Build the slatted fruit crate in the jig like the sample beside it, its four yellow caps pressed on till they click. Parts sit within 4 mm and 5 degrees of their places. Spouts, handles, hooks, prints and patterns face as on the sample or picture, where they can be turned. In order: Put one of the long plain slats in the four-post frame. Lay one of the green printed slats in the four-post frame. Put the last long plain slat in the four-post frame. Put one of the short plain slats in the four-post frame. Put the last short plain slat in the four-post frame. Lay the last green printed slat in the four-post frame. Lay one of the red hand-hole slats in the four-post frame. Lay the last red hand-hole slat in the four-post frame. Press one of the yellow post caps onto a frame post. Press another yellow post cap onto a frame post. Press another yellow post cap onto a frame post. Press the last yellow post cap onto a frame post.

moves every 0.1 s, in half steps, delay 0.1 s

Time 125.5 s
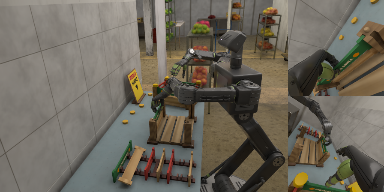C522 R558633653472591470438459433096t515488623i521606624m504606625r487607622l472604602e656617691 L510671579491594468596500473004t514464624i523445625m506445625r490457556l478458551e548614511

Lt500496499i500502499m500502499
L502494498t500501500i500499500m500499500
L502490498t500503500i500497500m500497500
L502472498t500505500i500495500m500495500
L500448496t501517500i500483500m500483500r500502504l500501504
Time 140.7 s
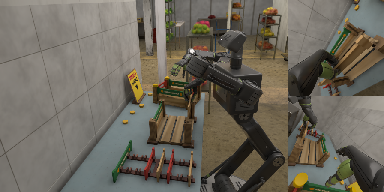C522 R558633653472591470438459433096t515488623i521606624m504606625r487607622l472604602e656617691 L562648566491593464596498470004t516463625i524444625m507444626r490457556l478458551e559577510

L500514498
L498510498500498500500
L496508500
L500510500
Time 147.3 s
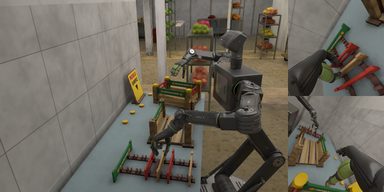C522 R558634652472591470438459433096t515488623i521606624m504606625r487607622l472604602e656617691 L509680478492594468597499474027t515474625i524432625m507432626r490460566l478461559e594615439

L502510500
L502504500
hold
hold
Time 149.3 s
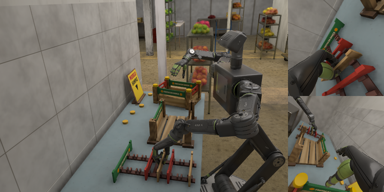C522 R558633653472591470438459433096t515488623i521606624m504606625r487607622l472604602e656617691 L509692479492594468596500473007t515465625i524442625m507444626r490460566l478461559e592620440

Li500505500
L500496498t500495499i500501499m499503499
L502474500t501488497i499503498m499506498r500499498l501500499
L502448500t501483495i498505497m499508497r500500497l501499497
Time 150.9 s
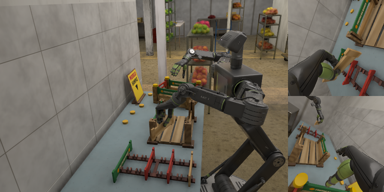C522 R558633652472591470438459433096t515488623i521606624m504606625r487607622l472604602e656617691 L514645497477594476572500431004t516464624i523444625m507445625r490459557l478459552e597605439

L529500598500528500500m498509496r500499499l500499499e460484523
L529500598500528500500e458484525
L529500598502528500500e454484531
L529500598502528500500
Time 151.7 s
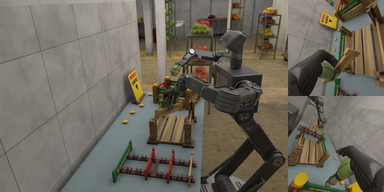C522 R558633653472591470438459433096t515488623i521606624m504606625r487607622l472604602e656617691 L527645542469594487537500407004t515464624i523444625m506446625r490458556l478458551e576598454

L529500596502528500500e449490563
L531500596502528500500e451492567
L531500596502528500500e453494575
L531500596500528500500e457494577
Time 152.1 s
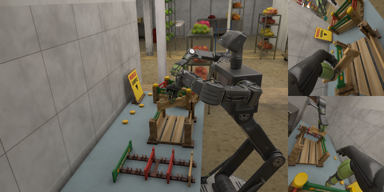C522 R558633653472591470438459433096t515488623i521606624m504606625r487607622l472604602e656617691 L533646565468594495516500401004t515464624i523444625m506446625r490458556l478458551e565595468

L529498594500528500500
L529498594502528500500
L529500590502526500500
L527500584502524500500
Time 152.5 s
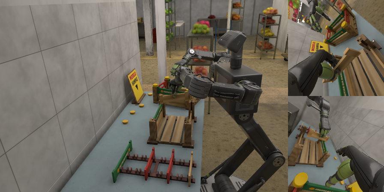C522 R558634653472591470438459433096t515488623i521606624m504606625r487607622l472604602e656617691 L539646587468595502494500400004t515464624i523444625m506446625r490458556l478458551e556594486

L523500572500522500500t500485495i499507498r500499500e483504570
L519498556500518500500e489502558
L513498538502512502500e493504540
L508498522502508500500
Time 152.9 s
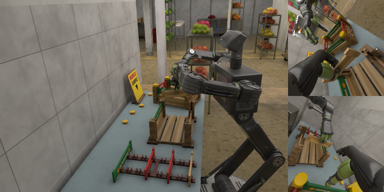C522 R557634653472591470438459433096t515488623i521606624m504606625r487607622l472604602e656617691 L544646604469595507478500403004t515464624i524444626m506446625r490457556l478458551e552596502

L504498510
hold
L502498500
hold
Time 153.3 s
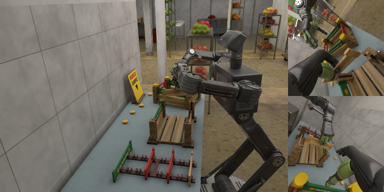C522 R558634653472591470438459433096t515488623i521606624m504606625r487607622l472604602e656617691 L545646608469595509474501403004t515464624i524445626m506446625r490457556l478458551e551597505

hold
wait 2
L502498496
L502498494
hold
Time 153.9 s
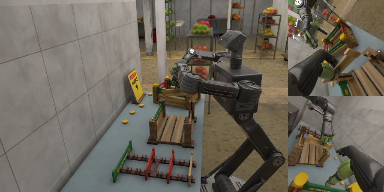C522 R558634653472591470438459433096t515488623i521606624m504606625r487607622l472604602e656617691 L546646608469595509474501403004t515464624i524445626m506446625r490457556l478458551e551597505

hold
hold
L506506498502508510500
L510514498502514520500
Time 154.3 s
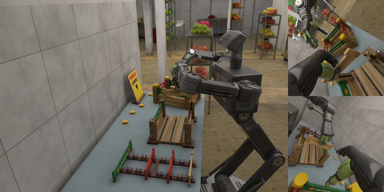C522 R558634653472591470438459433096t515488623i521606624m504606625r487607622l472604602e656617691 L546646608468594509474501404004t515464624i524445626m506446625r490457556l478458551e551597505

L510520498502510518500t499486495i498507497m500509495
L506520498502504512500
L504516496502502506500
L502512498
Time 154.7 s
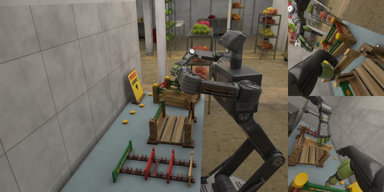C522 R558633653472591470438459433096t515488623i521606624m504606625r487607622l472604602e656617691 L547651608458590513467498406004t515464624i523445625m507446625r490457556l478458551e551597504

L500510500500496500500
L502508502
L504510498
L504512496
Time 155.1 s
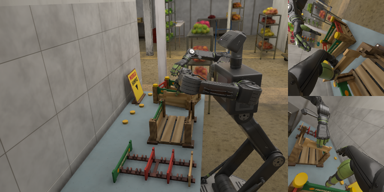C522 R558634653472591470438459433096t515488623i521606624m504606625r487607622l472604602e656617691 L547653608457590512469498405004t514464624i523445625m507446625r490457556l478458551e551598505

L504510494500500498500
L504508496500500494500e500500502
L502506498500502494500
L500504502498504496500
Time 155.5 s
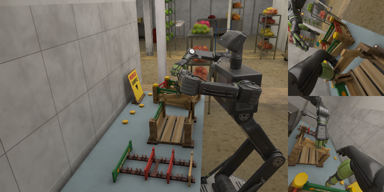C522 R558634653472591470438459433096t515488623i521606624m504606625r487607622l472604602e656617691 L547656608460591512469499405004t514465624i523446625m507446625r490457556l478458551e551599505

L500504500498502494500
L498504498498500494500t501485495i500505498m499509495
L498504498498498494500
L498506498
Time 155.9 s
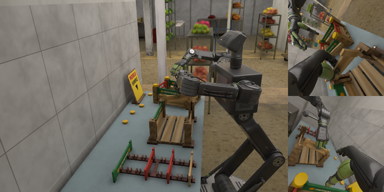C522 R557634653472591470438459433096t515488623i521606624m504606625r487607622l472604602e656617691 L547657608464593511468499405004t514465624i523445625m507446625r490457556l478458551e550600505

L498504498500500498500
L500500498
hold
hold
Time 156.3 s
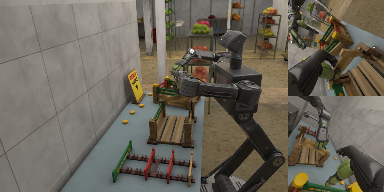C522 R557634653472591470438459433096t515488623i521606624m504606625r487607622l472604602e656617691 L546658608466594510468499405004t514465624i524445625m507446625r490457556l478458551e550602505

L502482498
L502466498
L500462498
L502468498t502485495m498510494
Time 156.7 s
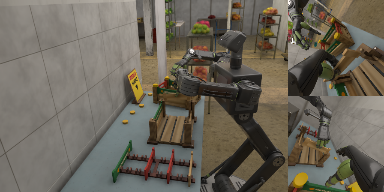C522 R558634653472591470438459433096t515488623i521606624m504606625r487607622l472604602e656617691 L547654608466593510468499405004t514465624i524445625m507446625r490457556l478458551e550600505

L502476498
L500486498
L500492498
hold
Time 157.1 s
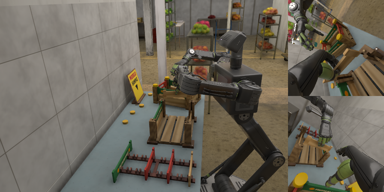C522 R558634653472591470438459433096t515488623i521606624m504606625r487607622l472604602e656617691 L546650608466593510468499405004t515465624i524445625m505447624r490457556l478458551e551598505

hold
hold
L506496498498500512500
L508494500496500524500
L506502500498500520500
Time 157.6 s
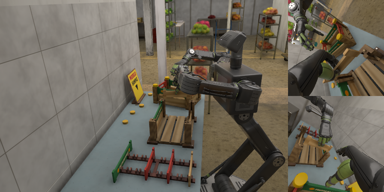C522 R557634653472591470438459433096t515488623i521606624m504606625r487607622l472604602e656617691 L547649608463592510468497405004t515465624i524445625m505447624r490457556l478458551e551597505

L506514498500500512500m500508496e504488508
L504516496e502494504
L500514496
L500510500500498500500
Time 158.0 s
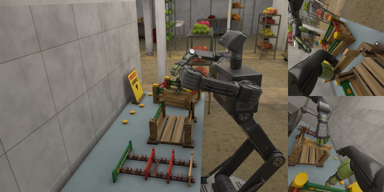C522 R558634653472591470438459433096t515488623i521606624m504606625r487607622l472604602e656617691 L547651608453588509469493405004t515465624i524445625m506446624r490457556l478458551e552593507

L502508502
L502508498500498502500
L504512494
L504512494500500498500
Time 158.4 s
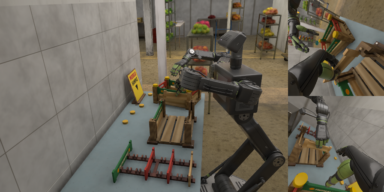C522 R558634653472591470438459433096t515488623i521606624m504606625r487607622l472604602e656617691 L547654609452587508470492405004t515465624i524445625m506446624r490457556l478458551e552594508

L504508496500500494500
L502504500500502492500
L502502502498504494500
L500502500498504494500
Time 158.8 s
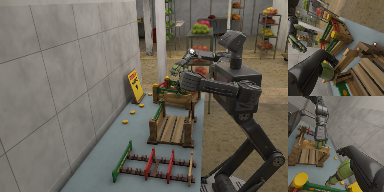C522 R557634653472591470438459433096t515488623i521606624m504606625r487607622l472604602e656617691 L548656608455589508469493405004t515465624i524445625m506446624r490457556l478458551e551596508

L500504498498500494500
L498504498498498494500
L498504498498498494500
L498502498
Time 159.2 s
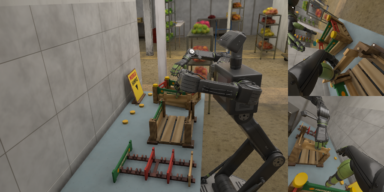C522 R557634653472591470438459433096t515488623i521606624m504606625r487607622l472604602e656617691 L547657608460591507468493405004t515465624i524445625m506446624r490457556l478458551e551597508

hold
L502498498
hold
L502500498
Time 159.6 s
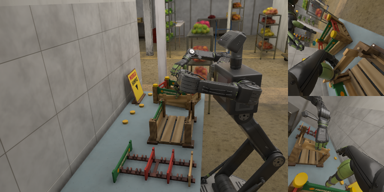C522 R558634653472591470438459433096t515488623i521606624m504606625r487607622l472604602e656617691 L547658608461592506469493405004t515465624i524445625m506446624r490457556l478458551e551598508

L500510498502500500500
L500524498
L500538498
L500552498
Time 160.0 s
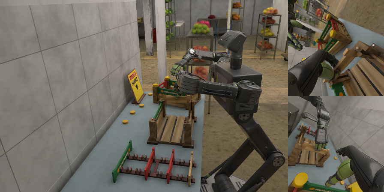C522 R558634653472591470438459433096t515488623i521606624m504606625r487607622l472604602e656617691 L547661609461592507469494405004t515465624i524445625m506446624r490457556l478458551e550600508

L500564498e494532512
L500572498e494536512
L500570498
L500562498
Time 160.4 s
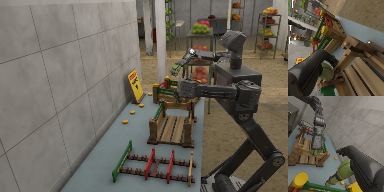C522 R558633653472591470438459433096t515488623i521606624m504606625r487607622l472604602e656617691 L547675609461592507468494405004t515465624i524445625m506446624r490457556l478458551e549607510

L500548498
L500534498
L500516498
hold
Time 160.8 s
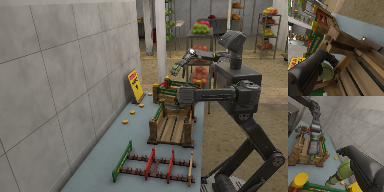C522 R558633653472591470438459433096t515488623i521606624m504606625r487607622l472604602e656617691 L547686609461592507468494405004t515465624i524445625m506446624r490457556l478458551e548615511

L500498498
hold
Lt500488496i499505498m500506497
Lt500496499i499502499m500502499
L500496498t500501500i500499500m500499500
Lt500503500i500497500m500497500
L500492498t500505500i500495500m500495500
L502472498t500510499i500489500m500487500r500502503l501502503
